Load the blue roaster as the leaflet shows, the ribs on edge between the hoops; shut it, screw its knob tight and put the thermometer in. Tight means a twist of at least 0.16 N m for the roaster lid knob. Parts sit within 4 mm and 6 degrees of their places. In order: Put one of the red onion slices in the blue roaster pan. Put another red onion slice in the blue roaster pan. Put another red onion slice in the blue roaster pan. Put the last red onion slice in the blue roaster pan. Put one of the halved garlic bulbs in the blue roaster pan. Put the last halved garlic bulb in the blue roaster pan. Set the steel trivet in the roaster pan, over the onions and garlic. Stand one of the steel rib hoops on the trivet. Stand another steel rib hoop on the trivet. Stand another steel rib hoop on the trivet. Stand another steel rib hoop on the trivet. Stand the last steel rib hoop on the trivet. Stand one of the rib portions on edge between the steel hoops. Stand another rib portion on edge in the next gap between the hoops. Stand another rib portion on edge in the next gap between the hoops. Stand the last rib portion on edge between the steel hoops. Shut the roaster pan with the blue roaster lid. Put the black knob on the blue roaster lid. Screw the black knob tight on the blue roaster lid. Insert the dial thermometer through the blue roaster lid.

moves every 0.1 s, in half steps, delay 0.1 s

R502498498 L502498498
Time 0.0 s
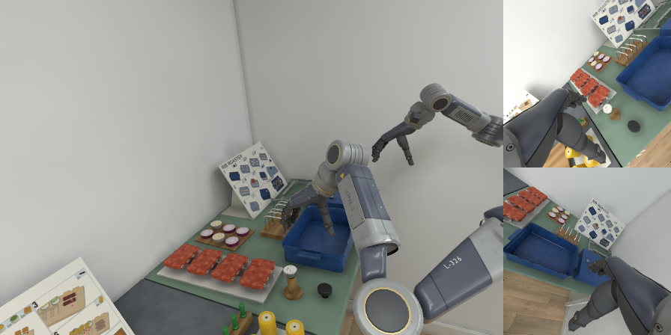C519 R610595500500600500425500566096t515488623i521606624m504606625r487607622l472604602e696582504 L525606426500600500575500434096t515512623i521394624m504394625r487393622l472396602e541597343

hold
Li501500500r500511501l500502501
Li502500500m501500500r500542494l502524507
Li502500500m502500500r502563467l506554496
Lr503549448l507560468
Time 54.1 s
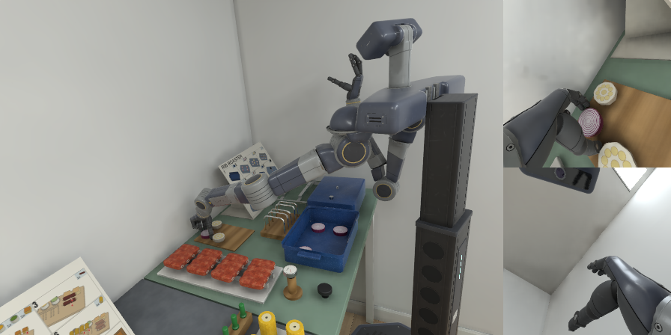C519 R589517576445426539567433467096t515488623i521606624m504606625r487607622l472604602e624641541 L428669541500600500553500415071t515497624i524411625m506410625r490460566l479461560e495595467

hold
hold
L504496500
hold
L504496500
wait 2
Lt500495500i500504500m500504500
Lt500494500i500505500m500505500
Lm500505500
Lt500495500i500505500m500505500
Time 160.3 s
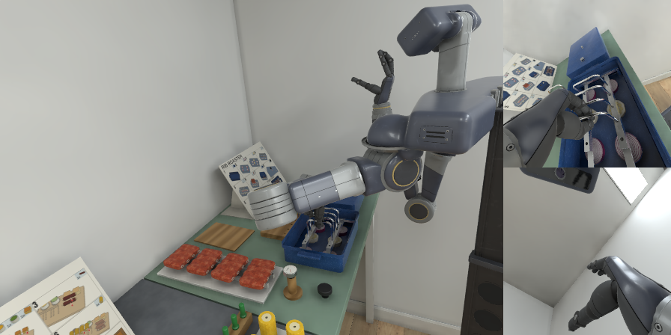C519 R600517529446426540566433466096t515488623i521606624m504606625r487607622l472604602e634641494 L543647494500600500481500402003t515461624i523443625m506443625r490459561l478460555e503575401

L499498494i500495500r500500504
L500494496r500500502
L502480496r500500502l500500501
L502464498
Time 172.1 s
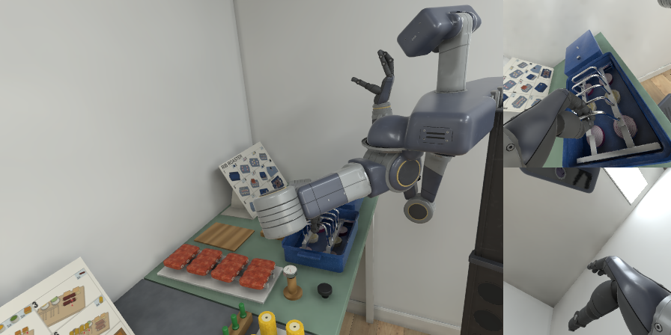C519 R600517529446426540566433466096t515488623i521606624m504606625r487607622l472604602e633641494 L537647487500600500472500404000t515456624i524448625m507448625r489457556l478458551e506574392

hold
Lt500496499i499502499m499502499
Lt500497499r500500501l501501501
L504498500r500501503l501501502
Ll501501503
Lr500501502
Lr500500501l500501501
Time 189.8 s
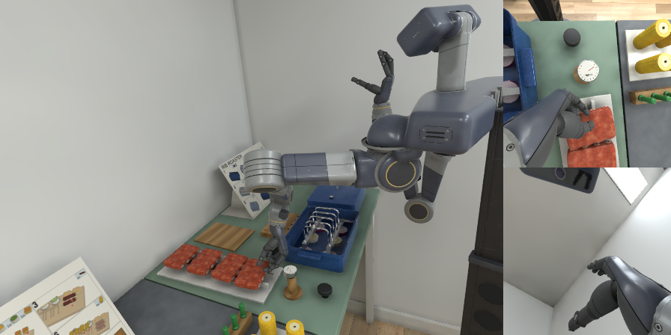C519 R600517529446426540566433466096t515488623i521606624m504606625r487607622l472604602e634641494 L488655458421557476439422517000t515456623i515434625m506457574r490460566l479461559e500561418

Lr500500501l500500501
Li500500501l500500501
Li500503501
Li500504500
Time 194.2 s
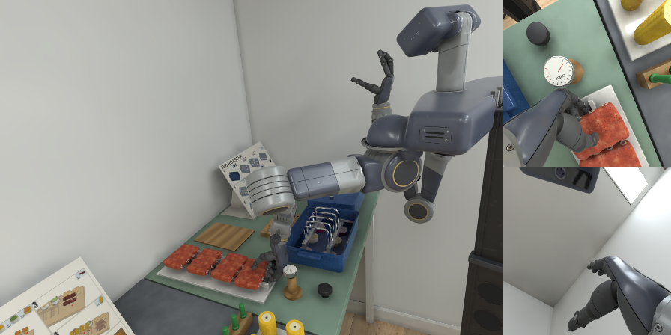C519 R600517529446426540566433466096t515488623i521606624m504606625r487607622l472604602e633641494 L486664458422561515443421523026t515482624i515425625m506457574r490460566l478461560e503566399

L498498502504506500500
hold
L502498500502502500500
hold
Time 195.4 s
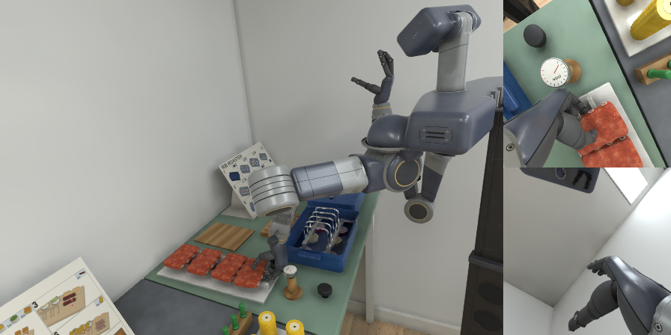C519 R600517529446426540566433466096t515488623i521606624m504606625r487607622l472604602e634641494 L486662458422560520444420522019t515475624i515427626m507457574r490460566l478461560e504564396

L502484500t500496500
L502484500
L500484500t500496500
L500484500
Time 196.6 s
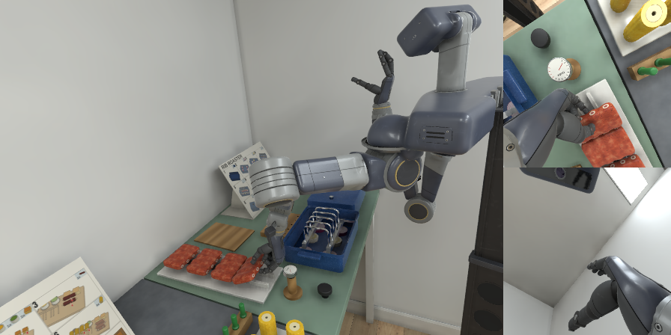C519 R600517529446426540566433466096t515488623i521606624m504606625r487607622l472604602e634641494 L484655458422559520445420522008t515464624i515426626m507457574r490460566l478461560e505559395

Lt501493497i502513497m500500499r500500498l501500499
L504496500t502485494i503521495m500500497r500500497l501500497
L504480500t503478491i503524493r500500497
L504462500m500500497r500500497l501500497
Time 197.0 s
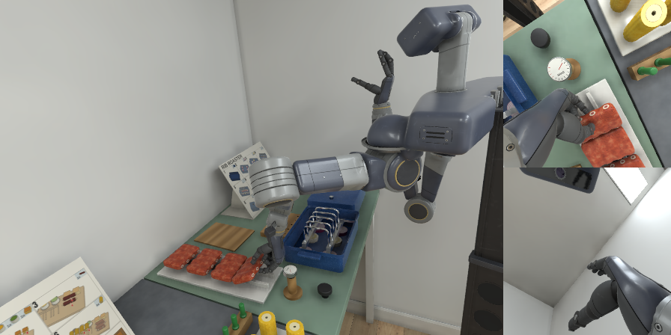C519 R600517529446426540566433466096t515488623i521606624m504606625r487607622l472604602e634641494 L484654458422559520445420522006t515464624i515429625m507457572r490460564l479461558e505558395

L504450500500500500500i503522494m500500497r500500497
L506442503m500500497r500500497l500500498
L508438505498496498500m500500497r500500497l500500498e509480487
L511436507498494498500e508502481
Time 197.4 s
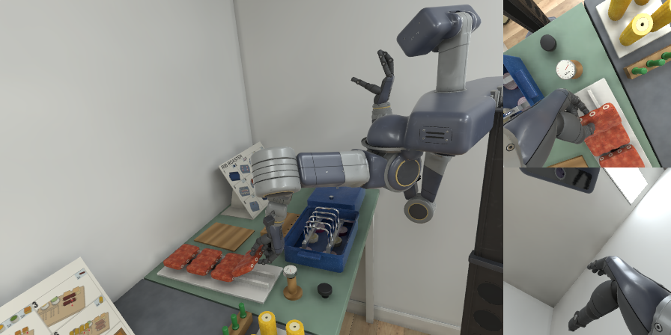C519 R600517529446426540566433466096t515488623i521606624m504606625r487607622l472604602e633641494 L485643459422560520444420522006t515463624i515429625m507457568r490460561l479461555e507552393

L519434512501492494500m500500497r500499497l500499498e505508486
L524436519501486492500e498510500
L531452527503482488500m500500497l500499498e489526511
L539472534506478484500
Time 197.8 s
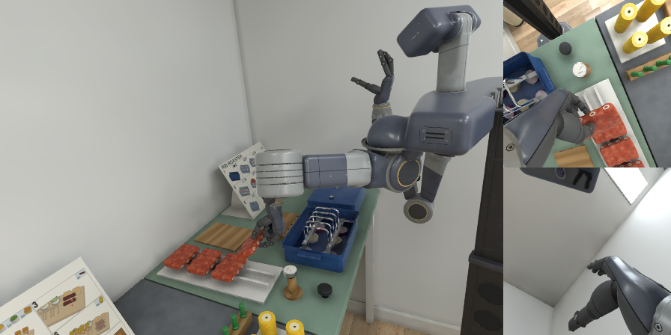C519 R600517529446426540566433466096t515488623i521606624m504606625r487607622l472604602e633641494 L489630462425565513437424517006t515463624i516429625m507456565r490459558l478460553e507555391

L544482537508474483500m500499498r500499499l500499499
L550484541508472481500
L552484544508472479500
L552484542510472479500m500499500r499499499e489510531
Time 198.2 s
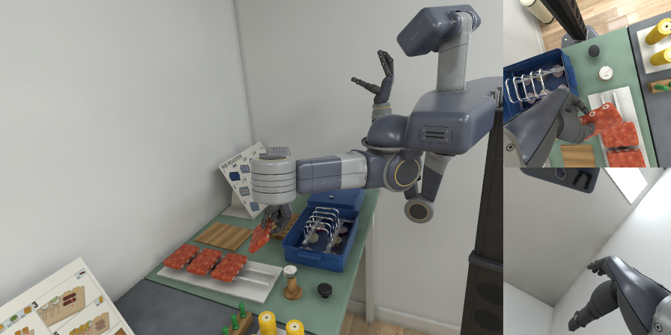C519 R600517529446426540566433466096t515488623i521606624m504606625r487607622l472604602e634641494 L499627470434575503425434499006t515463624i516429625m507456563r490459557l478459551e504559399

L550482541510470479500e491504531
L550482541508472479500e491508531
L552484542508472479500e491514527
L552484542510472479500e493512525
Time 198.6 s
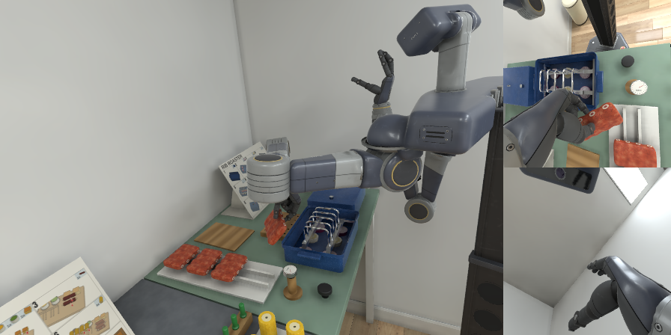C519 R600517529446426540566433466096t515488623i521606624m504606625r487607622l472604602e633641494 L510624479448585495417448477007t515463624i516429625m507455563r490458556l478459551e502561405

L550482541510470479500e494512519
L550484541510470479500e496512524
L550484541510472477500e496516522
L550484539508472477500e496514520
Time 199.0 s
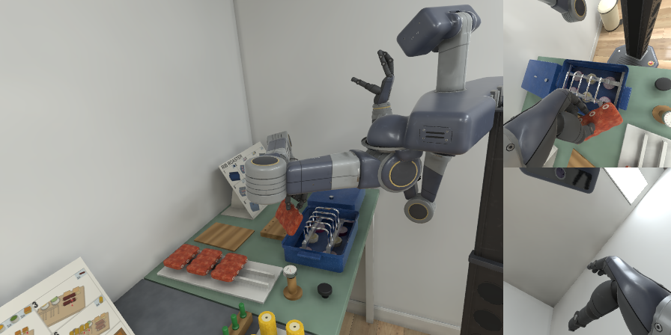C519 R600517529446426540566433466096t515488623i521606624m504606625r487607622l472604602e633641494 L522621489465593492418465455007t515464624i516429625m507455563r489458556l478459551e501563410

L550484539508472479500e496512518
L550484539510472479500e498514518
L552484540510472479500e497516512
L550484539510472479500e498514516
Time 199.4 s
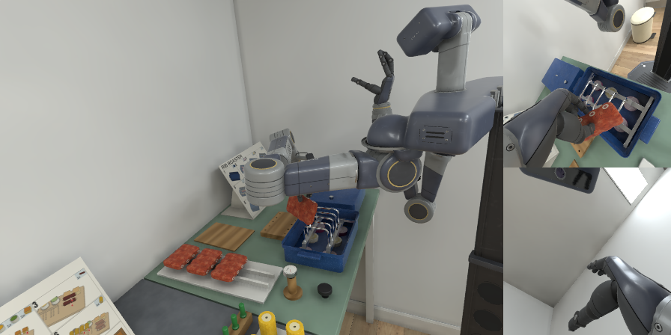C519 R600517529446426540566433466096t515488623i521606624m504606625r487607622l472604602e633641494 L533618498484598492425483436007t515464624i516429625m507455563r489458556l478459551e500566414

L548484539510470477500e499512512
L550486537510470477500e499514512
L549486535508474479500e499512514
L545486533508476481500e501508514
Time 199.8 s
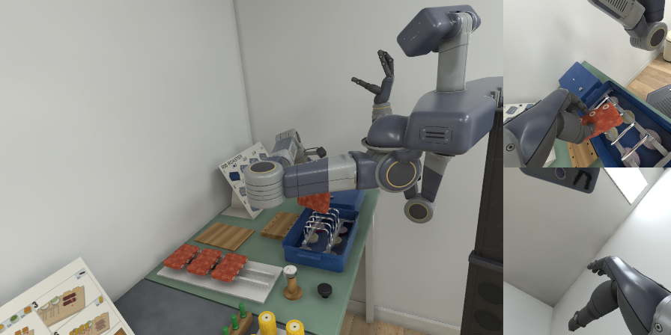C519 R600517529446426540566433466096t515488623i521606624m504606625r487607622l472604602e633641494 L545615507502600498440499420007t515464624i516429625m507455563r489458556l478459551e500569417

L537494528508478485500t504478491i502521494r500499500e499506508
L528502521507484489500
L517514510505492492500
L508524503502496498500
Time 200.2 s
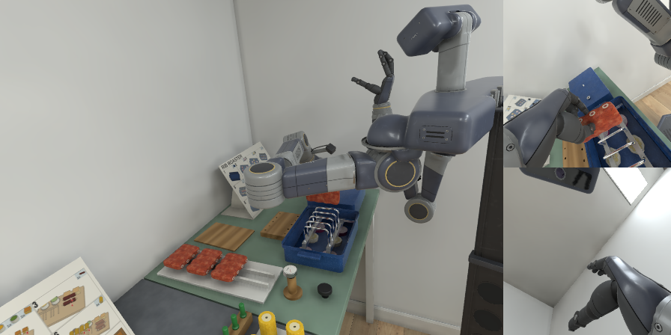C519 R600517529446426540566433466096t515488623i521606624m504606625r487607622l472604602e634641494 L552615513513599503453509412007t516464624i514430625m507455563r490457556l478459551e500571418

L504516498500498500500
hold
hold
L502498500
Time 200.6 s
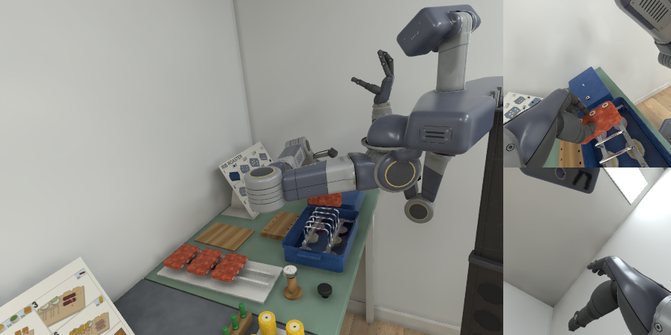C519 R600517529446426540566433466096t515488623i521606624m504606625r487607622l472604602e634641494 L553618513514599504454510412007t517464624i514430625m507455563r490457556l478459551e500572418

hold
L500508500504504500500t501478491
L500518500508508503500
L500524500506506503500
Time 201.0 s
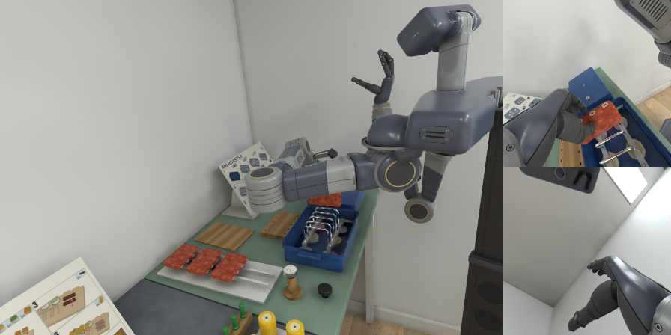C519 R600517529446426540566433466096t515488623i521606624m504606625r487607622l472604602e634641494 L552620513514599505452511413007t516464624i514430625m507455563r490457556l478459551e500575418

L502526498504504500500
L502526498502502500500e502516498
L502524500e500508500
L504526500e502510504
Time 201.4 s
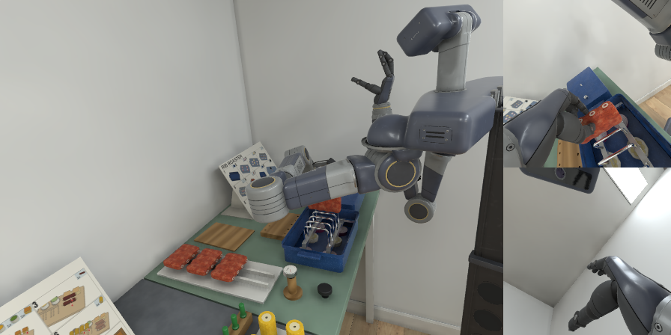C519 R600517529446426540566433466096t515488623i521606624m504606625r487607622l472604602e634641494 L552626513513599507449513415007t516464624i514430625m507455563r490457556l478459551e501579417

L506530503e502516504
L506532503e503520506
L504532502e503520506
L504532502e504518504
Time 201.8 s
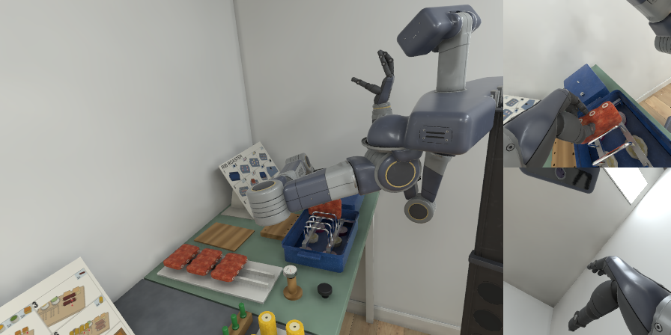C519 R600517529446426540566433466096t515488623i521606624m504606625r487607622l472604602e633641494 L552634514513599507449513415007t516464624i514430625m507455563r490457556l478459551e501583418

L504530502t500478491e504518504
L504524502e504516504
L504518498e502510502
L502508498
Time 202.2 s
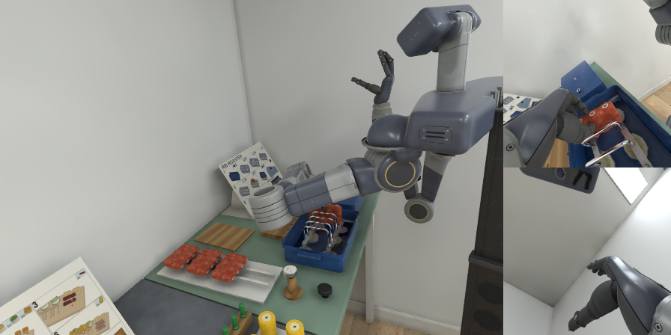C519 R600517529446426540566433466096t515488623i521606624m504606625r487607622l472604602e633641494 L553640515513599507449513415007t515464624i514430625m507455563r490457556l478459551e502586419

hold
hold
Lt501483494i503516496
Lt500494498i501506499
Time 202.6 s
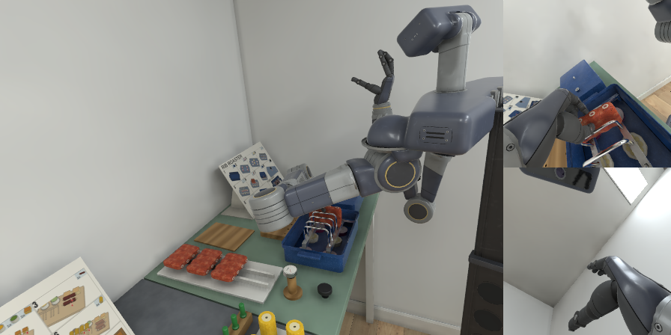C519 R600517529446426540566433466096t515488623i521606624m504606625r487607622l472604602e633641494 L553641515513599507449513415007t515464624i514429625m507455563r490457556l478459551e502586419

Lt500501500i500499500
Lt500502500i500498500
Lt500502500i500499500
L502500498
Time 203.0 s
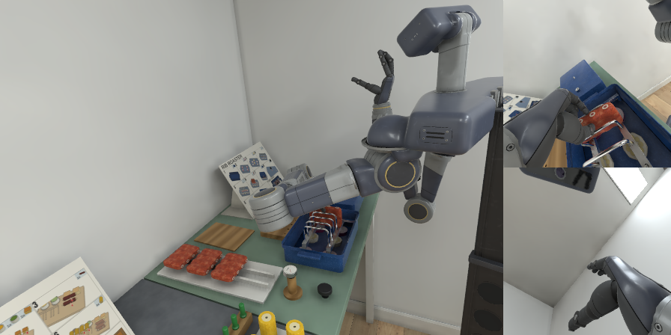C519 R600517529446426540566433466096t515488623i521606624m504606625r487607622l472604602e633641494 L553641515513599507449513415010t515465624i514426625m507455563r490457556l478459551e502586419

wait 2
Lt500502500
hold
L502498498
L502482498
L502462498t500502501
L502456498m500500501
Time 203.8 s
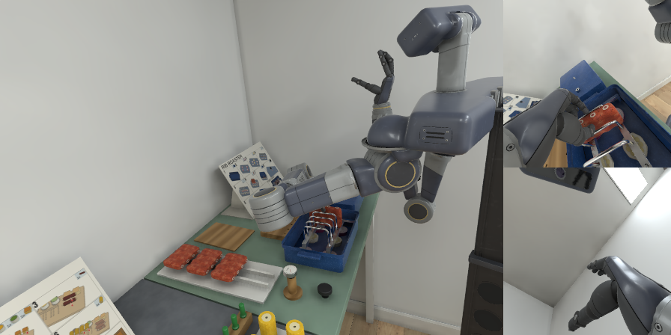C519 R600517529446426540566433466096t515488623i521606624m504606625r487607622l472604602e633641494 L553638515513599507449513415011t515467624i514427625m507455563r490457556l478459551e502584419

L502458498t500506501i500502500m500501505r500500503l501501504e496476502
L502458500t500506500i500504500m500501506r500501504l500501503e496474504
L502462500t500506500i500505500m500500506r500502507l501502506e498482504
L502478500m500500502e498492500
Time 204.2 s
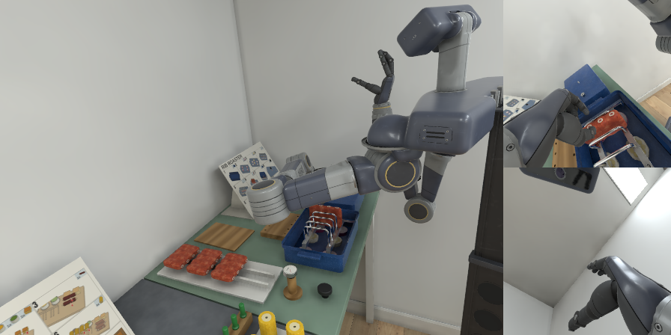C519 R600517529446426540566433466096t515488623i521606624m504606625r487607622l472604602e634641494 L553629515513599507449513415015t514472624i515429625m507456568r490458560l478460554e501579419

L502492498m500500502r500500503l501501504e500496502
Lm499500502r500500502
Lt501500500
Lt501504500i501496500m500500502
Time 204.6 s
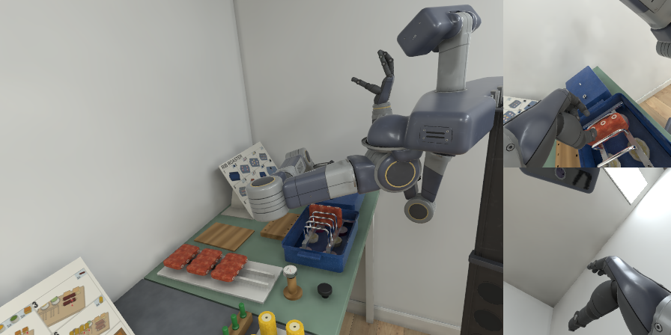C519 R600517529446426540566433466096t515488623i521606624m504606625r487607622l472604602e634641494 L553627514513599507449513415016t515474624i515432625m506456571r490459565l479461559e501579419

L493500493498506504500t500507500i500493500m500500502r500501501
L481500486495512508500i500494500m500500502
L468500481493518511500t500504500m500500502
L459500474490524515500
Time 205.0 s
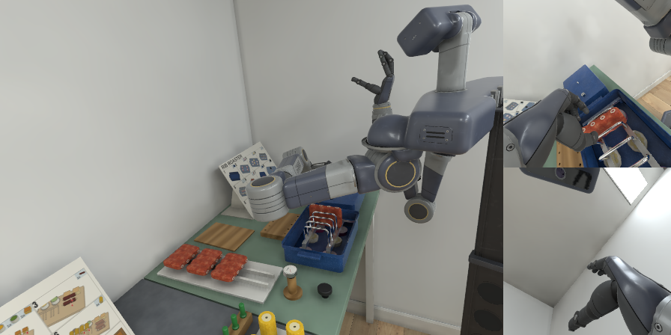C519 R600517529446426540566433466096t515488623i521606624m504606625r487607622l472604602e634641494 L548628512508600503442507419026t515481624i515425625m506456573r490460566l479461559e501578418

L453502471488528517500e498484502
L451502469488530517500e498478504
L451502467488532519500e498480504
L449502467488532519500e499480510
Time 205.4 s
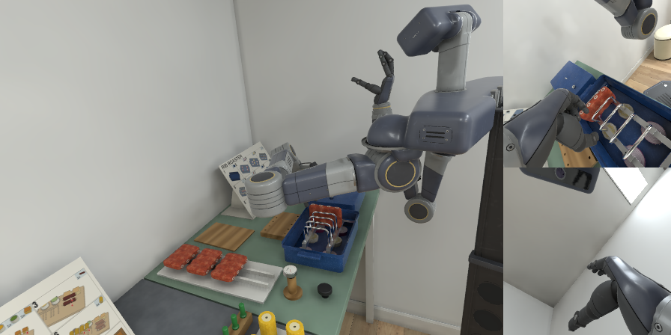C519 R600517529446426540566433466096t515488623i521606624m504606625r487607622l472604602e634641494 L536628504494600494425492435026t515482624i515425625m506456574r490460566l479461559e500574418

L449502467488530519500e499478510
L449502467488530519500e499478510
L451502465486530519500e499480510
L449502467488530521500e499476506
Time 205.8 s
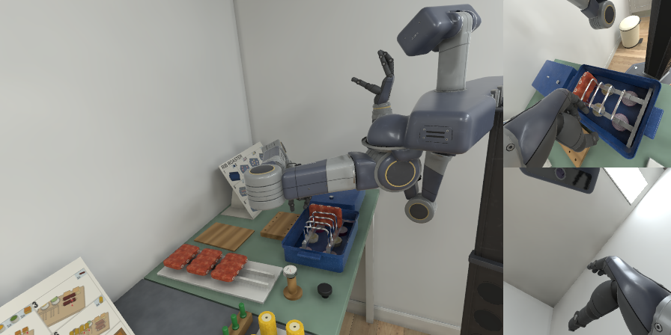C519 R600517529446426540566433466096t515488623i521606624m504606625r487607622l472604602e634641494 L524629497478597488414475455026t515482624i515425625m506456574r490460566l479461559e500570419

L449502467490530521500e500478500
L449502465490530519500e500480496
L450502463492532521500e501482492
L450502463496532522500e502482482
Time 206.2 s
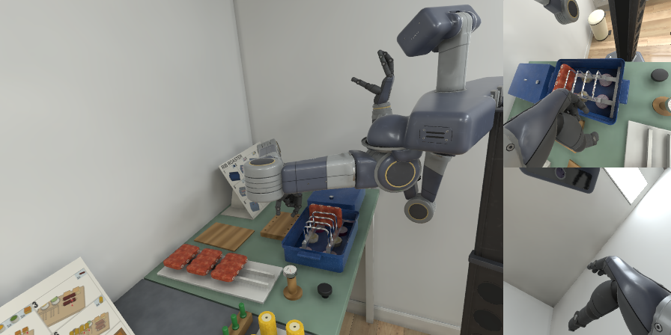C519 R600517529446426540566433466096t515488623i521606624m504606625r487607622l472604602e634641494 L511629489461591489411459479026t515482624i515425625m506456574r490460566l479461559e500565417

L450500463498530522500
L450500463500530522500
L452502463502530522500
L452500463502530522500e508484465
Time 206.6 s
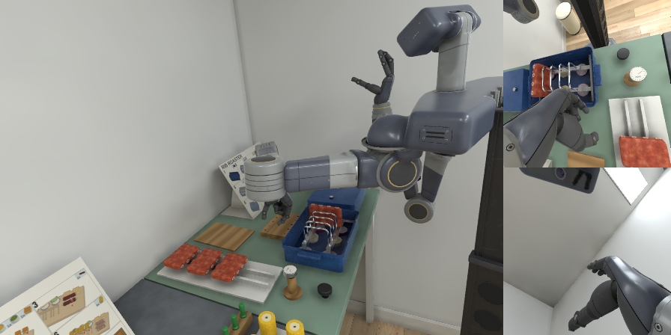C519 R600517529446426540566433466096t515488623i521606624m504606625r487607622l472604602e634641494 L498630481445583501417445500026t515482624i515425625m506456574r490460566l479461559e501563410

L452500463500530520500
L453502465502528520500
L457512467502526518500
L459522470502526518500
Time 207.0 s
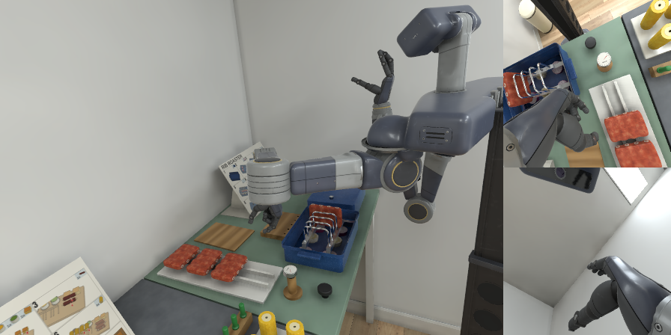C519 R600517529446426540566433466096t515488623i521606624m504606625r487607622l472604602e633641494 L487631474434574515428433516026t515482624i515425625m506456574r490460566l479461559e503561400

L459534470504526517500e512512457
L461548470507524515500e515518455
Re502500500 L463558470507522515500
L465562472507522515500
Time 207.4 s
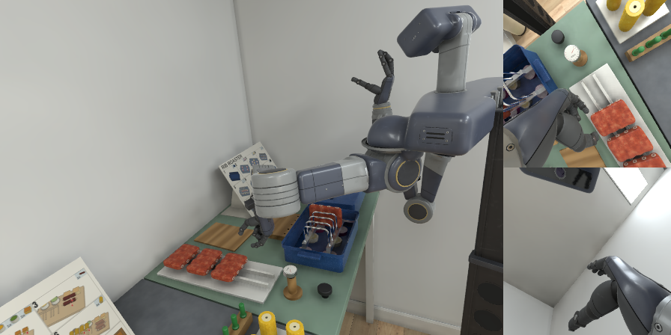C519 R600517529446426540566433466096t515488623i521606624m504606625r487607622l472604602e633641494 L477641468430565531441424526026t515482624i515425625m506456574r490460566l479461559e506565391

L472556479505518513500
L484548484503512508500
L493538491
L498530498
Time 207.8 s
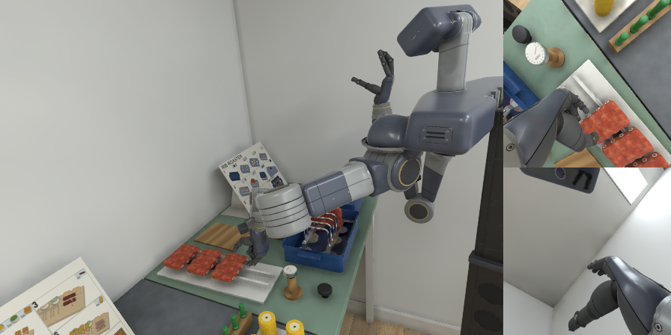C519 R600517529446426540566433466096t515488623i521606624m504606625r487607622l472604602e634641494 L472652465430559539449419529026t515482624i515425625m506456574r490460566l479461559e508572387

L502518500500500500500
hold
hold
hold
hold
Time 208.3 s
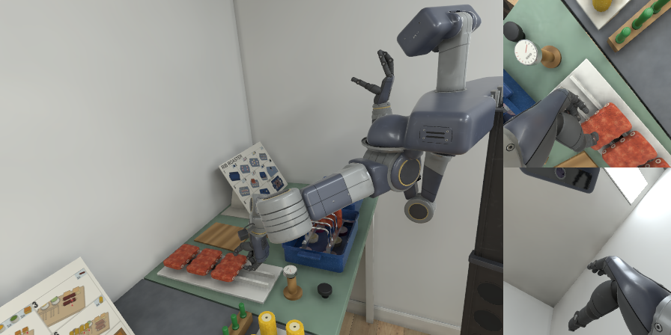C519 R600517529446426540566433466096t515488623i521606624m504606625r487607622l472604602e634641494 L472655465430559539448419529026t515482624i515425625m506456574r490460566l479461559e508574387

L500512504500498500500
L495528508500496500500
L495534508500494500500
L493532507502494502500
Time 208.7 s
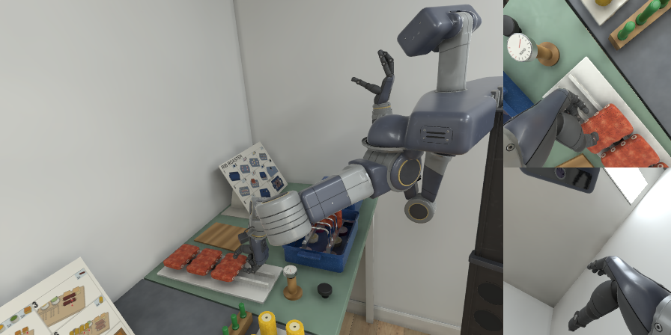C519 R600517529446426540566433466096t515488623i521606624m504606625r487607622l472604602e634641494 L470660466429559537447419527026t515482624i515425625m506456574r490460566l479461559e507577390

L489524509502494502500
L485514510500496500500
L483504510
L485500509
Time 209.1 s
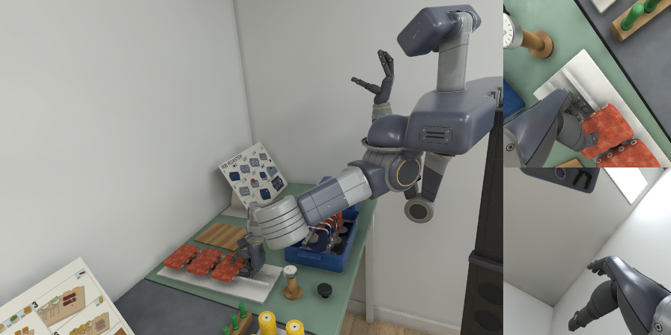C519 R600517529446426540566433466096t515488623i521606624m504606625r487607622l472604602e634641494 L466664468427559535447419526026t515482624i515425625m506456574r490460566l479461559e506581393

L491498505
hold
hold
hold
L504496498t500494500i500505500
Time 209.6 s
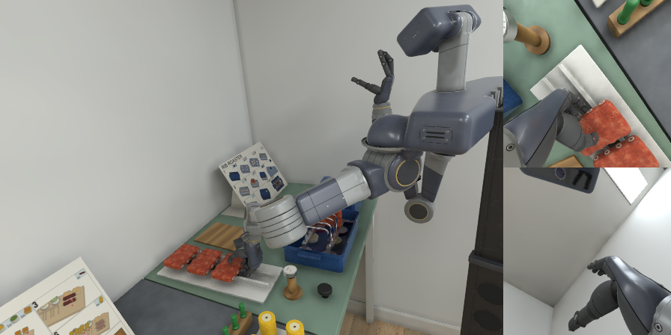C519 R600517529446426540566433466096t515488623i521606624m504606625r487607622l472604602e634641494 L465664469427559536447419526026t515482624i515425625m506456574r490460566l479461559e506581394

L504494498
L502490500t500494500i500505500
L502486500t500495500i500500499
L504484500t500496500i500499500
